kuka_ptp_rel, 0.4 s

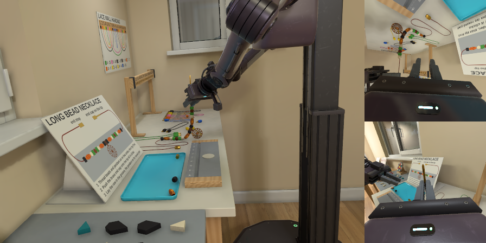R joints -41 56 -10 118 6 30 -146, 397 -175 253, 71 70 -1, 70 -71 -1, 4. L joints 56 59 -110 127 13 -27 51, 398 24 209, 56 -63 -54, 78 62 8, 22. Torso joints 835. Base. Camera 305 1141 417, 11 -96 -24, -99 -9 -8

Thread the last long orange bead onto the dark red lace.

R: PTP_REL {A1 -1.10, A2 0.52, A3 0.94, A4 0.96, A5 0.37, A6 -0.32, A7 0.39}
R: GRIP(0.0)
L: PTP_REL {A1 8.92, A2 8.88, A3 0.71, A4 -5.71, A5 -26.22, A6 9.09, A7 8.81}
